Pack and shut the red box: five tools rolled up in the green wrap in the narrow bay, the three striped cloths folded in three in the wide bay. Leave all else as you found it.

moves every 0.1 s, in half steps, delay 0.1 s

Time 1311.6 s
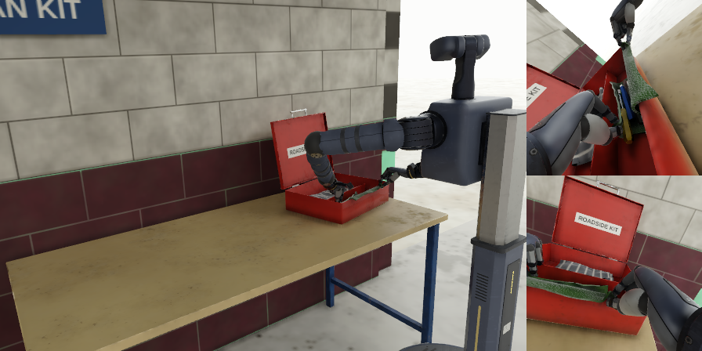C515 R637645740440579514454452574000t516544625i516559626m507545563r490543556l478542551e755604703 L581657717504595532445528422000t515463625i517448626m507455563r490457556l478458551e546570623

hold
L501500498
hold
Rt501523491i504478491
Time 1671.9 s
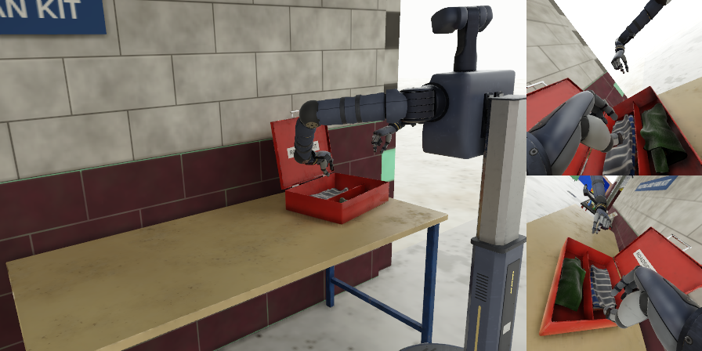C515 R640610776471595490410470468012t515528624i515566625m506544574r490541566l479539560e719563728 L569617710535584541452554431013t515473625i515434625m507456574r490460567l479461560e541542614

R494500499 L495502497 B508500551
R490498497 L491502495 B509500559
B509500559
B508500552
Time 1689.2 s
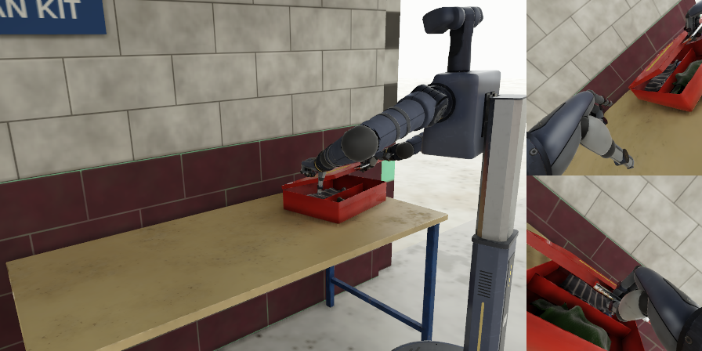C515 R609620725460583538440444558000t514540624i520546624m504542621r488544620l473549609e711575733 L544609640487590542527544414072t515512623i515395624m507456574r490460567l479461560e560552524

R474510529
R473510530
R473510530
R473508530t505531485
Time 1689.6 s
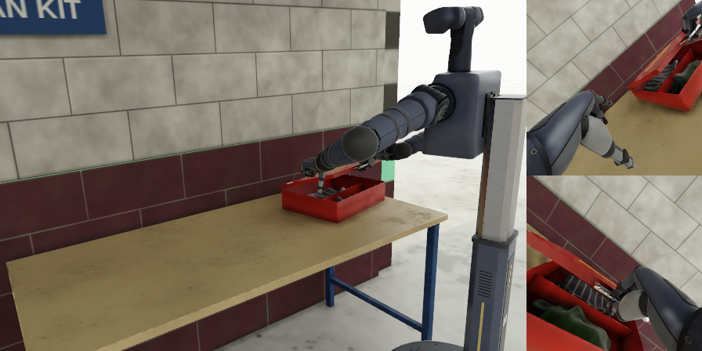C515 R607620726460583538440444558000t514540624i520546624m505541621r488543619l473549609e710575733 L544609640487590542527544414072t515512623i515395624m507456574r490460567l479461560e560552524

R473510530
R475510530
R476510528
hold
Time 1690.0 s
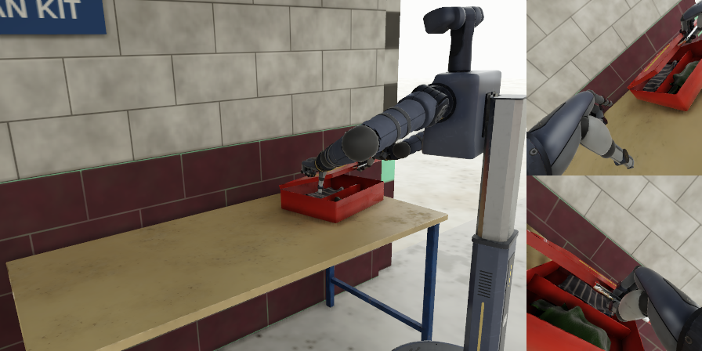C515 R606620727460583538440444558000t514540624i520546624m505541621r488543619l473549609e709575733 L544609640487590542527544414072t515512623i515395624m507456574r490460567l479461560e560552524

hold
hold
R481510524
R479510527
R476510528
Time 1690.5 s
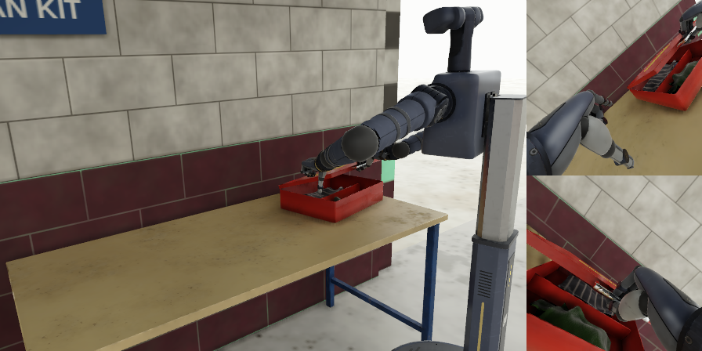C515 R605620728460583538440444557000t514540624i520546624m505541621r488543619l473549609e709575733 L544609640487590542527544414072t515512623i515395624m507456574r490460567l479461560e560552524

R474510531
R473510533
R474510531
R475508530
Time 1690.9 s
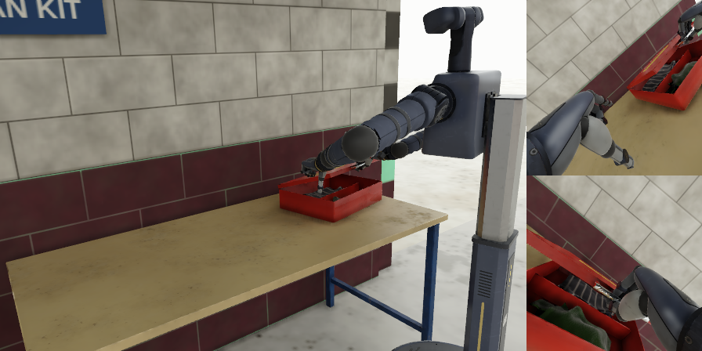C515 R604620729460583538440444557000t514540624i520546624m505541621r488543619l473549609e708575733 L544609640487590542527544414072t515512623i515395624m507456574r490460567l479461560e560552524

R476508528
R476508528e487492506
R476510528
R475510530
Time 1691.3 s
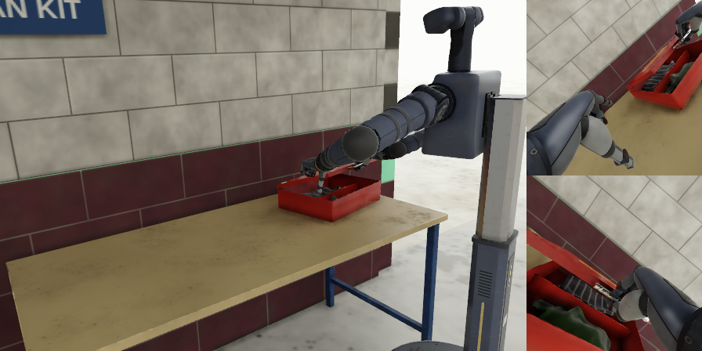C515 R602620730460583538440444557000t514540624i520546624m505541621r488543619l473549609e707575734 L544609640487590542527544414072t515512623i515395624m507456574r490460567l479461560e560552524

R477510531
R477510531
R477510531
R478510529
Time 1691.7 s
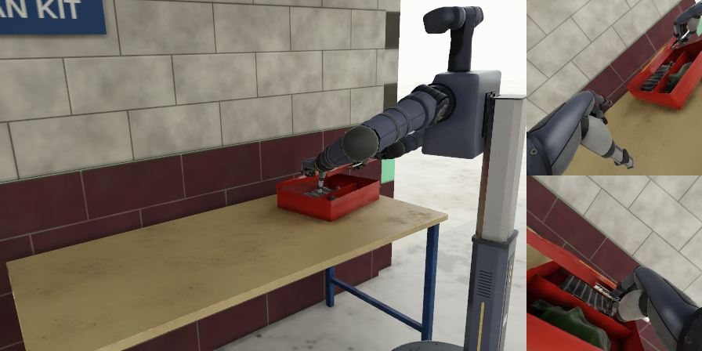C515 R601620732460583538440444557000t514540624i520546624m505541621r488543619l473549609e706575734 L544609640487590542527544414072t515512623i515395624m507456574r490460567l479461560e560552524

R479512527
hold
hold
R488510521
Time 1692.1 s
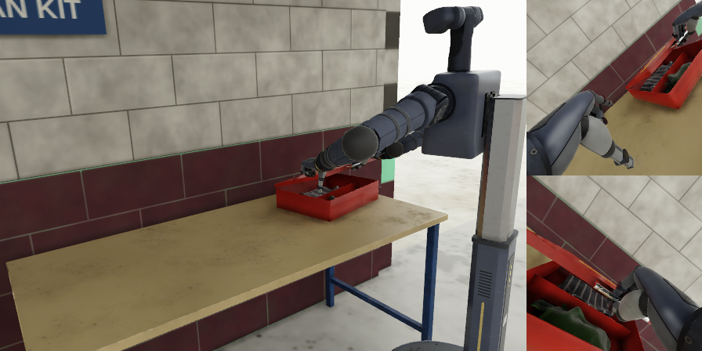C515 R600620732460583538440444557000t514540624i520546624m505541621r488543619l473549609e705575734 L544609640487590542527544414072t515512623i515395624m507456574r490460567l479461560e560552524

R490510517
R495510513
R499510509
R500508507m500499500
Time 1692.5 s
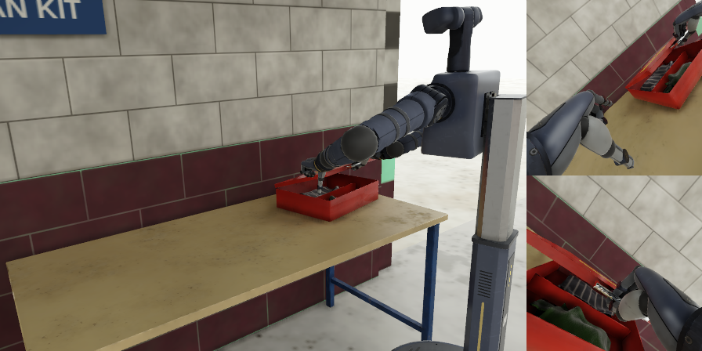C515 R601620732460583538440444557000t514541624i520547624m504542621r488543619l473549609e706575734 L543609640487590542527544414072t515512623i515395624m507456574r490460567l479461560e560552524

R502506504
R502506504t505528486
R503504502
hold
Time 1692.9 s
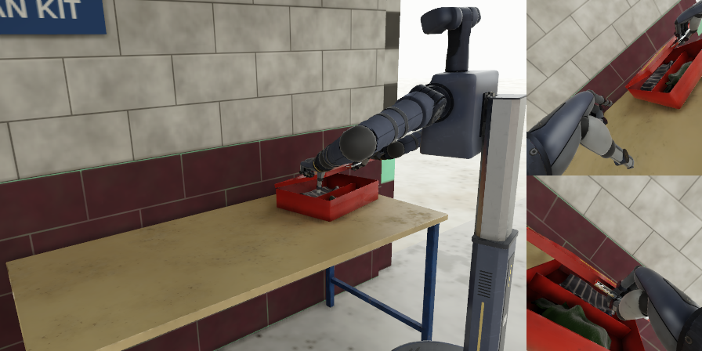C515 R601621732460583538440445558000t514543623i520549625m504544623r488543619l473550609e707575734 L543610641487590542527543414072t515512623i515395624m507456574r490460567l479461560e560552524

hold
hold
R502506501
R503512499
R504520498i499484492m501498498r500504501l499502500
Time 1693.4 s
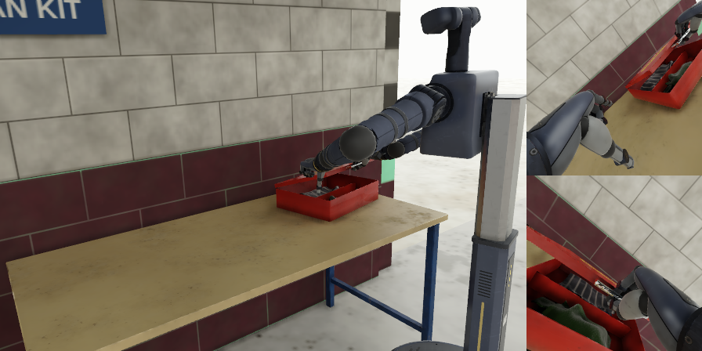C515 R602621732460583538440445558000t514544623i520549625m504545623r488543619l473550609e707575734 L543609641487590542527544414072t515512623i515395624m507456574r490460567l479461560e560552524

R507524497i499483492m501497498r500500501l500499500
R508528495l500499500
R505530496i499484492m500497498r500502500l500501500
R503530495i499482492m500496498r500499499l500498499e496508495
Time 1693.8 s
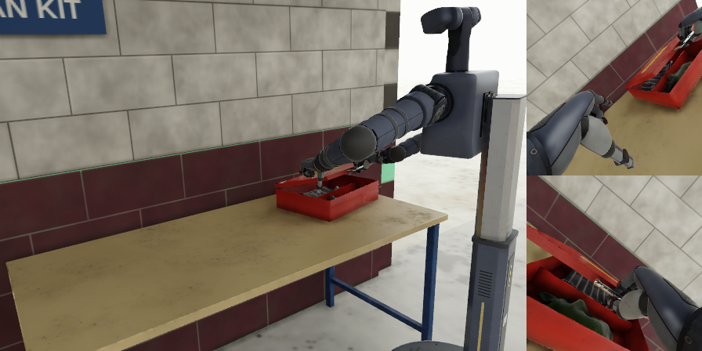C515 R603626731460583538440445558000t514544623i520550626m504545623r488544620l473551609e708577733 L543609641487590542527544414072t515512623i515395624m507456574r490460567l479461560e560552524

R505530496l500499499e496508495
R505530496i498483492m501497499r500502500l500501500e497512493
R505532496i498482492m501496499r500499500l500499500e498514492
R502530497m501496498r501500500l500499500e498512492
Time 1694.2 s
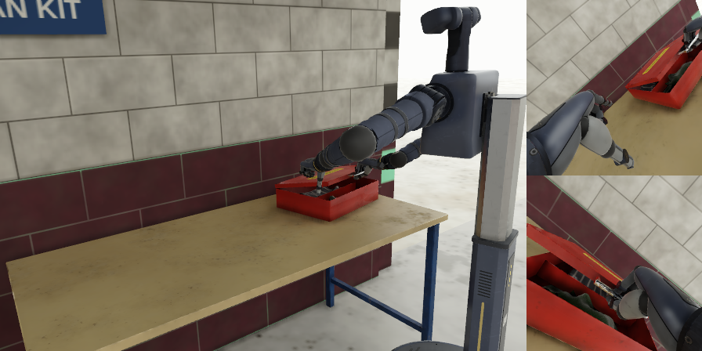C515 R604632730460583538440445558000t514545623i521550626m504545623r488545620l473551609e707579731 L543610641487590542527544414072t515512623i515395624m507456574r490460567l479461560e560552524

R502530497r500499500l500499500e496512491
R504530498e497512493
R504528498e497512493
R503526499l500499500e497510493
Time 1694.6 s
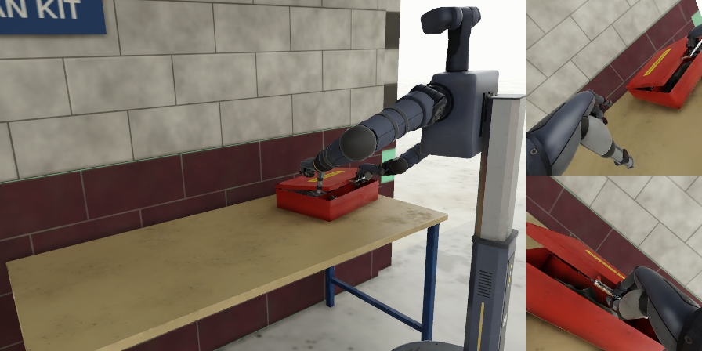C515 R605639729460583538440445558000t514545623i521550625m504545623r488544620l473550609e706582730 L543610641487590542527544414072t515512623i515395624m507456574r490460567l479461560e560552524

R501524498m501496498e497508493
R501520498r500499500
R500516500
R500512500
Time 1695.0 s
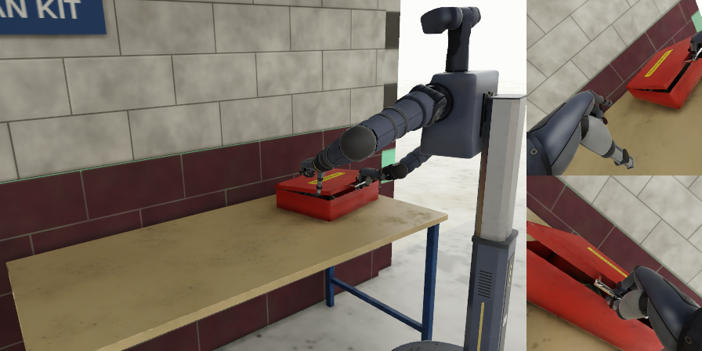C515 R605644729460584538440445558000t514545623i521550625m504545623r488544620l473550609e706584728 L543609641487590541527543414072t515512623i515395624m507456574r490460567l479461560e560552524

R500508500
R500506500
hold
hold
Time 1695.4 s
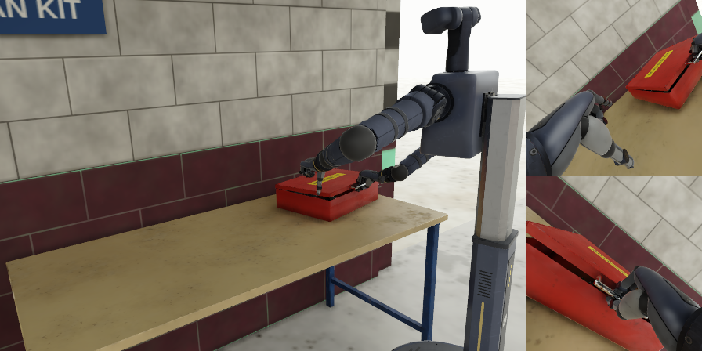C515 R605646729460583538440445558000t514545623i521550625m504545623r488543620l473550609e706585728 L543610641487590541527543414072t515512623i515395624m507456574r490460567l479461560e560552524

hold
Rl501499500
R500502500
R500504500
R500506500
Rl501498499
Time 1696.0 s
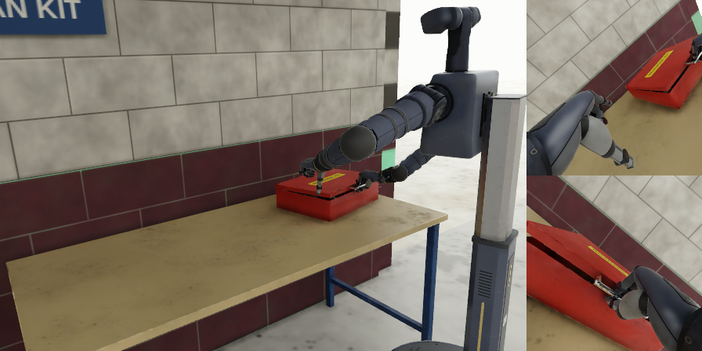C515 R605646728460583538440445558000t514545623i521550625m504545623r488543620l473550609e706585727 L543610641487590541527543414072t515512623i515395624m507456574r490460567l479461560e560552524

R500504500
R500504500
R500506500m501495497l500499500
Rt504526486
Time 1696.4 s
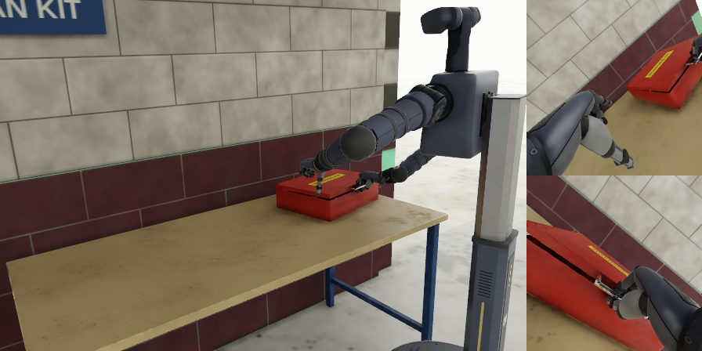C515 R605647728460583538440445558000t515544623i521550625m504545623r488543620l473549609e705585727 L543610641487590541527543414072t515512623i515395624m507456574r490460567l479461560e560552524

R500504500m500495497
R500504500l501498499
R500504500t503527486
R500504500m500496498
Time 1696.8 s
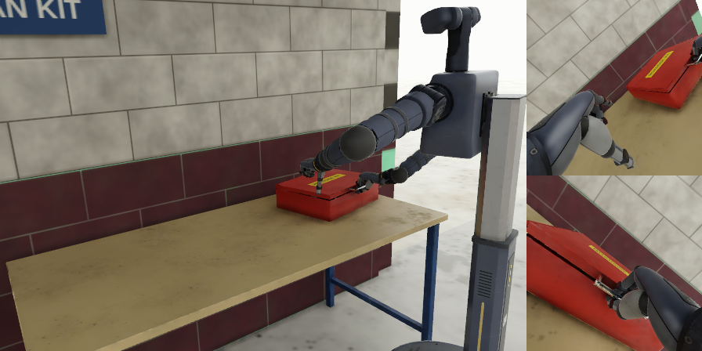C515 R605648728460583538440445558000t514545623i521550625m504544623r488543620l473549609e705586727 L543610641487590541527543414072t515512623i515395624m507456574r490460567l479461560e560552524

R500506500
Rl501499500
R500504500
R500504500
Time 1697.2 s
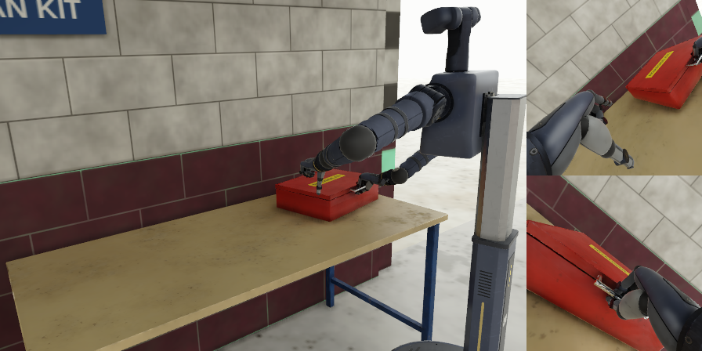C515 R605649728460583538440445558000t514545623i521550625m503544623r488543620l473549609e705586726 L543610641487590541527543414072t515512623i515395624m507456574r490460567l479461560e560552524

R500504500
R502504501
hold
hold
Rt504520491i498487494m501497498
